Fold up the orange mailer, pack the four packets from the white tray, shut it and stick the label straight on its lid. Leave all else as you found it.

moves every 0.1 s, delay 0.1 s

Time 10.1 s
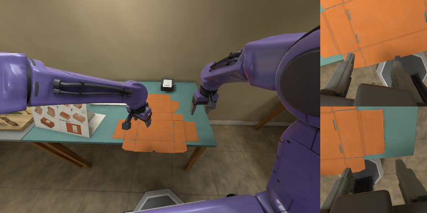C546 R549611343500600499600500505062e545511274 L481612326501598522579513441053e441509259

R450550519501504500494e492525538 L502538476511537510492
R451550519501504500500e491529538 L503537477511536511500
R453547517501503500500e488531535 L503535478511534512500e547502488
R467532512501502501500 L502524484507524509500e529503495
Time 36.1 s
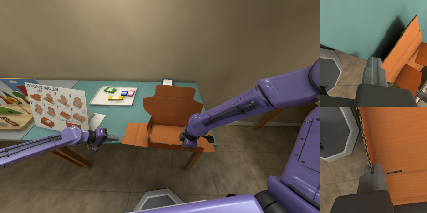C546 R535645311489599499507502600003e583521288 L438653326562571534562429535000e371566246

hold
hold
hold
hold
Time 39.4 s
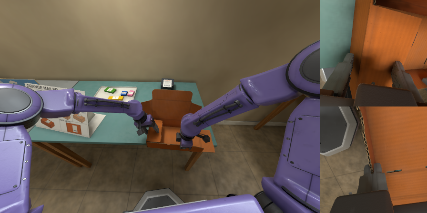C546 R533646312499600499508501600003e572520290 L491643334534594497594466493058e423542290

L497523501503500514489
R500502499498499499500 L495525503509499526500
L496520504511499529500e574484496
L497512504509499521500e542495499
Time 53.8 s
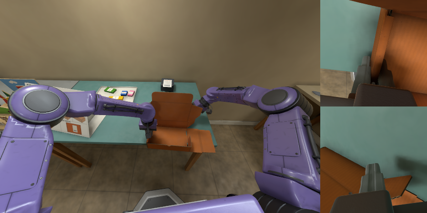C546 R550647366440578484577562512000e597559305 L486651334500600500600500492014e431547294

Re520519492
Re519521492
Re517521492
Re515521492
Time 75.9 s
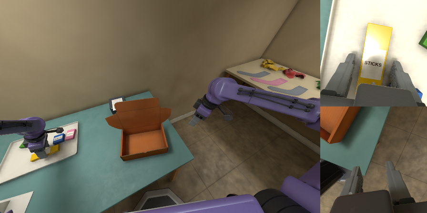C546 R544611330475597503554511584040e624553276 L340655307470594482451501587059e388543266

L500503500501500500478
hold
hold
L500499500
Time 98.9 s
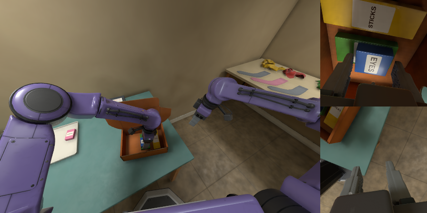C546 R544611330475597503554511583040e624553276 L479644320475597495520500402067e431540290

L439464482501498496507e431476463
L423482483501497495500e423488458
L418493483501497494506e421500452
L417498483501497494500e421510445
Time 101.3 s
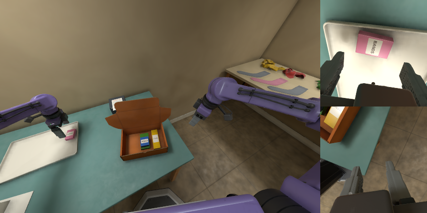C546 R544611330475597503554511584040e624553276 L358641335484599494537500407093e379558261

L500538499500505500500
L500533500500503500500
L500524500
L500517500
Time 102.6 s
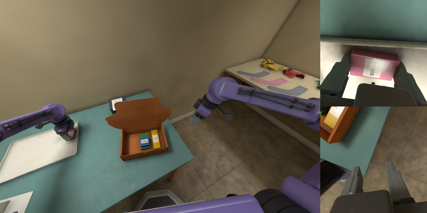C546 R544611330475597503554511584040e624553276 L358656335483598494532500405069e380563265

L500496499
L500481499
L500466500
L500468500e496490489
L501481500
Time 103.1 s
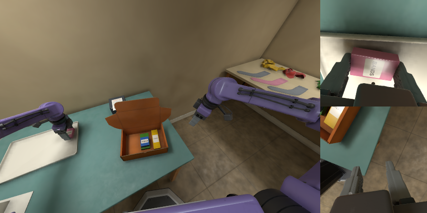C546 R544611330475597503554511584040e624553276 L358648335483598494532500405069e379559262

hold
hold
hold
L523494487501501499500
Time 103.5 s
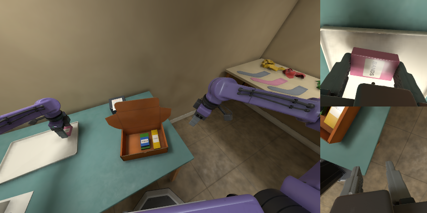C546 R544611330475597503554511584040e624553276 L358646335483598494532500405069e379559262

L546487474501502498500
L566482464501502497500
L570481462500502497496e488491462
L570482462500502496500
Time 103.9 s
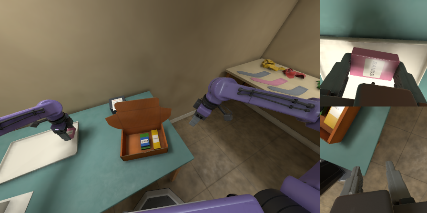C546 R544611330475597503554511584040e624553277 L373642327485599496530501405069e375555251

L570483463500502496500
L570483465500502496500
L572484468500503497500
L575486475e509480509
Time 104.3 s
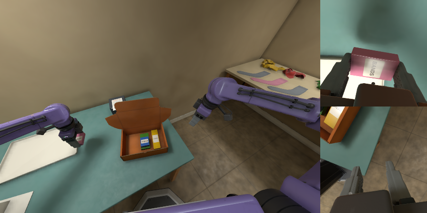C546 R544611330475597503554511584040e624553276 L398636315489599498528501404069e373553243

L577489483499503499500e518472526
L579492493499502500500e529467542
L579496501499503501500e540466553
L579499508499503502500e550470559
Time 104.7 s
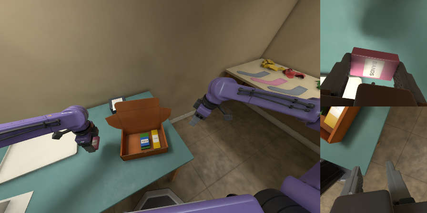C546 R544611330475597503554511584040e624553277 L424632310488599497524500403069e382542255

L579501513499503502500e558476560
L579503516499502502500e563484558
L575507516499502502500e564493552
L558523513e553507545
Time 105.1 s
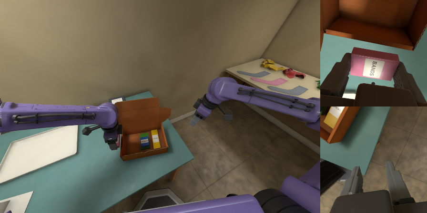C546 R544611330475597503554511583040e624553276 L450632314484599496521500402069e404535276

L538541511500502501500e540520538
L517555507e523529531
L504558505e513531524
L499546502
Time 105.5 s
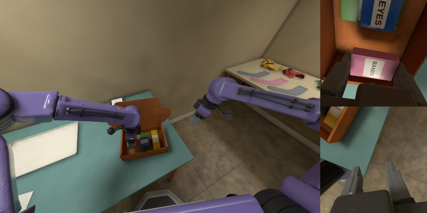C546 R544611330475597503554511584040e624553276 L463646318482598496520499402069e414543288

L499531501
L500515500
hold
hold
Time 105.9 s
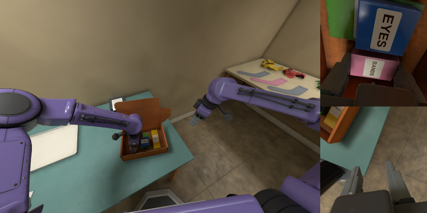C546 R544611330475597503554511584040e624553276 L463656318483598496520500402069e416547290

hold
L500501500500500500510
hold
hold
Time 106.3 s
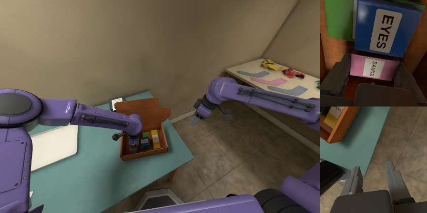C546 R544611330475597503554511584040e624553276 L463656318483598496520500402079e416547290

hold
L500496499
L503476498
L506453496e493474484
L510436494e492466478
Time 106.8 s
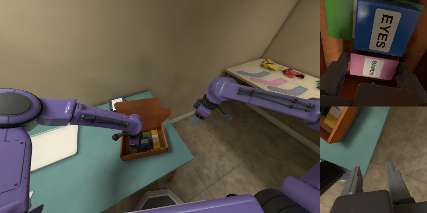C546 R544611330475597503554511583040e624553276 L463652318483598496520500402079e416543288

L510435492e493468477
L507454495
hold
hold
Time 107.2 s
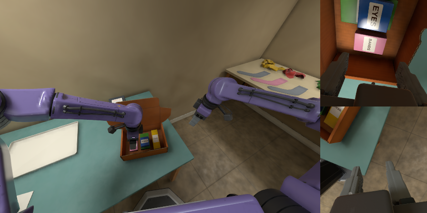C546 R544611330475597503554511584040e624553277 L466633316483598497519501402079e413534282

hold
L500500500
B499500500
B491500501
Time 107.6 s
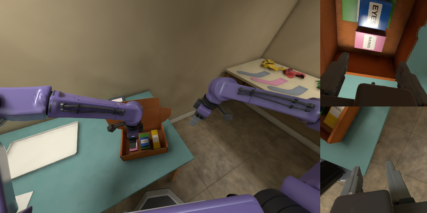C546 R544611330475597503554511584040e624553276 L466632316483598496520500402079e414534282

B477500503
B461500502
B448501497
B441501497
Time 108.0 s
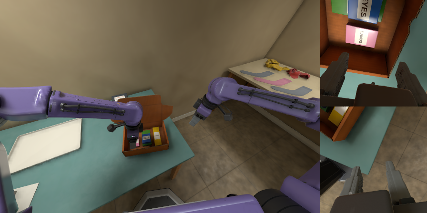C546 R544611330475597503554512583040e625553272 L466633315483598496520499402079e415534277

B440501499
B445501501
B455501500
B471502500
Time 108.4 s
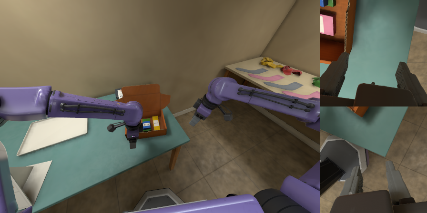C546 R544611330475597503554511584040e624553275 L466632316483598497520500402079e414535280

B487502498
hold
hold
hold
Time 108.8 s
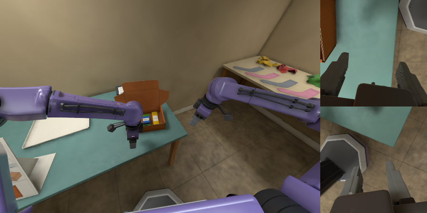C546 R544611330475597503554511584040e624553276 L466632316483598497520500402079e413534282

hold
hold
hold
hold
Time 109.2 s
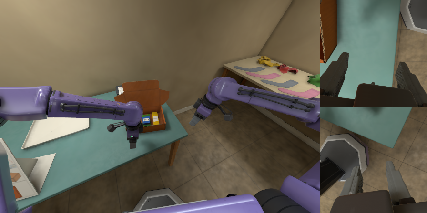C546 R544611330475597503554511584040e624553277 L466632316483598497520500402079e414534282

hold
hold
hold
hold
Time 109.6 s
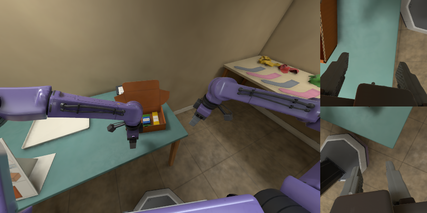C546 R544611330475597503554511584040e624553276 L466632316483598496520500402079e414534282

R492498519501493501500 L478486510504490493491 B500500500
R484495537503486501500 L455473520507480486482
R476492551504480502500 L436461529509472480500e424507444
R472492553505479502500 L432461529508471478491e430518442
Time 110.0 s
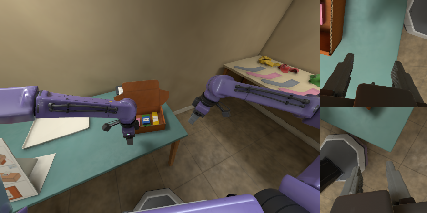C546 R541610338473596502545510589040e616549284 L456626320492600500533503406061e397534271

R474492554505479502500 L434460530506472478500e441525446
R478493555506479503504 L438461533504474477494
R479492555506479503500 L446466545504485476500
R477492555506479503500e458509534 L456475558506497476500
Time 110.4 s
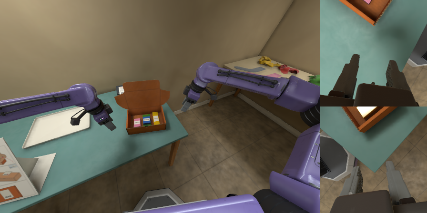C546 R533607356471596500521506598044e604548297 L435612331519598509562495422046e381544255

R474492555506479503500e454513534 L474489569511514479500
R475493556506479503500 L491501575516526482500
R477493556506480503500 L505508577520533485500
R479494553506481503500 L509510572522532487500
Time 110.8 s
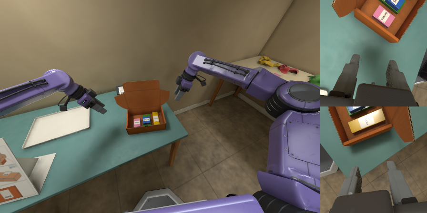C546 R524604375468595498495501600044e587553308 L426609354545588515546491412046e384553267

R484495536505487502500 L508508550517523491500
hold
R498498504502498500500
hold
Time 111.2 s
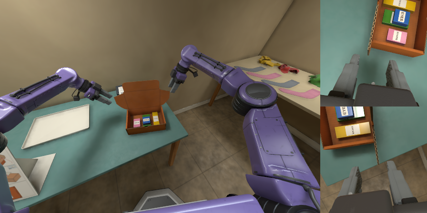C546 R519603386466594497481496598044e574556311 L427611370558580516522504403046e391559277

hold
L501501501
R499501501
hold
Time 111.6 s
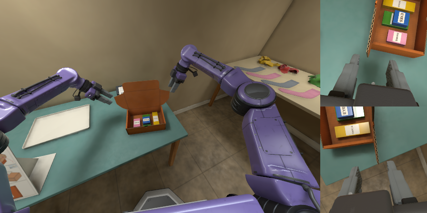C546 R519603387466594498480495598044e574556312 L427611370558580517522505403046e390559277

R497507499500500500490 L505506502500501500489
R492521501499500500500 L514518506499504500500
R487532502498499500489 L519527510498506500483
R487534504 L519528510498506500500
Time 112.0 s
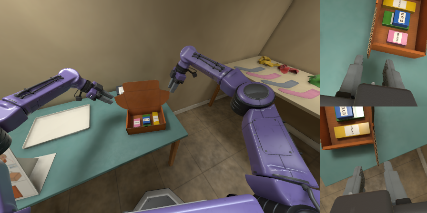C546 R518607387466594497480496598024e571559314 L430614372558580515520504402025e394562282

R491524503498499500500 L514520508
R495512500 L507510502499501500500
R498503498500500500476 L503502499500500500476
hold
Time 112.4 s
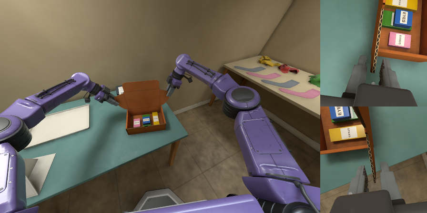C546 R515615387466594495479498598010e568562314 L434621374559580511516502401010e397565284

R500499500
hold
hold
Le504492502
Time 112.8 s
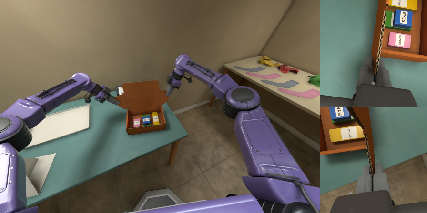C546 R515615387466594495480498598006e569562314 L434621373559580511516502401006e397564284

Le508485503
Le512479505
Le513480505
Le516481506
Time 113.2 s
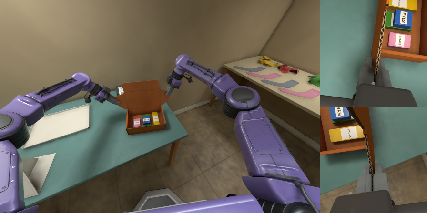C546 R515615388466594495480498598006e568562314 L434621373559580511516502401006e400558285

Le516482506
Le519481507
Le524480508
Le522484507
